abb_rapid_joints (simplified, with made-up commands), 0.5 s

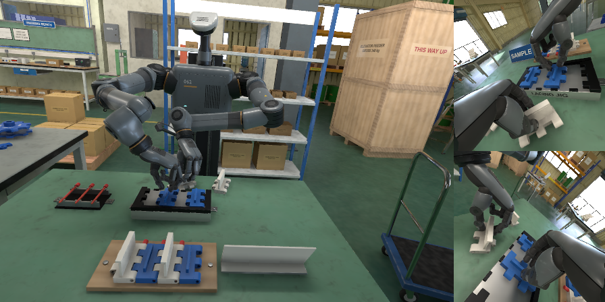R joints 71 43 -61 72 113 -70 -60, 636 -69 80, -1 3 -100, -8 100 3, 12, tips 17 32 123, 25 61 125, 6 60 125, -14 43 57. L joints 71 31 -86 115 37 -105 144, 504 -32 45, 17 -13 -98, -75 -66 -4, 16, tips 17 -29 124, 25 -61 125, 6 -63 125, -13 -40 67. Torso joints 636. Base. Camera 1299 60 458, -93 6 -36, 4 100 8
T_ROB_R: MoveAbsJ [70.8,42.9,-61.3,71.6,113.2,-70.0,-59.6], v10, fine, tool0;
T_ROB_R: g_MoveTo 11.7;
T_ROB_R: Set_thumb [17.1,31.8,123.1];
T_ROB_R: Set_index [24.7,60.7,124.6];
T_ROB_R: Set_middle [5.6,59.5,124.8];
T_ROB_R: Set_ring [-13.5,42.5,57.4];
T_ROB_L: MoveAbsJ [70.7,30.7,-86.4,114.9,36.8,-104.7,143.7], v10, fine, tool0;
T_ROB_L: g_MoveTo 16.1;
T_ROB_L: Set_thumb [16.9,-29.4,123.7];
T_ROB_L: Set_index [24.8,-61.1,125.1];
T_ROB_L: Set_middle [5.6,-62.8,124.7];
T_ROB_L: Set_ring [-13.1,-40.1,66.6];
Set_torso [636.2];
Set_base [0.0,0.0,0.0];

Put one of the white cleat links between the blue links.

T_ROB_R: MoveAbsJ [69.3,58.3,-58.6,81.6,118.5,-75.4,-61.5], v300, fine, tool0;
T_ROB_R: g_MoveTo 38.5;
T_ROB_R: Set_thumb [17.1,18.6,123.1];
T_ROB_R: Set_index [25.6,74.1,124.6];
T_ROB_R: Set_middle [5.6,74.6,124.8];
T_ROB_R: Set_ring [-13.4,40.8,65.6];
T_ROB_L: MoveAbsJ [71.3,30.8,-87.6,114.6,37.0,-103.6,144.5], v20, fine, tool0;
T_ROB_L: g_MoveTo 0.0;
T_ROB_L: Set_thumb [16.9,-35.9,123.3];
T_ROB_L: Set_index [23.5,-51.3,125.1];
T_ROB_L: Set_middle [5.6,-52.6,124.8];
T_ROB_L: Set_ring [-13.1,-40.1,65.9];
Set_torso [635.2];
Set_base [0.1,0.0,0.0];
